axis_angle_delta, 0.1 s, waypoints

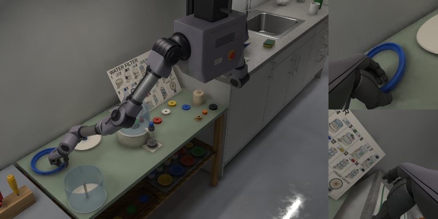R 444 -351 316, 20 -25 -95, 98 7 18, 96, tips 15 -12 123, 26 105 124, 5 106 125, -16 106 122, -40 102 103. L 401 658 24, 0 -1 -100, -93 -38 0, 29, tips 15 -25 125, 22 -69 125, 5 -69 125, -11 -40 66, -27 -38 60. Base. Camera -937 1067 1245, 63 -53 -57, -66 -75 -3

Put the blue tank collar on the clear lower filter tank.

right position: 0.0 0.0 0.0; rotation: -0.20 0.73 0.65 0.8
left position: -0.1 0.1 -0.6; rotation: 0.81 0.13 0.57 0.4; gripper: 0.1; thumb: 0.0 -1.0 0.0; index: -0.1 1.0 0.0; middle: 0.0 1.0 0.0; ring: 0.0 0.0 0.0; little: 0.0 0.0 -0.1
base: -0.1 0.0 0.0
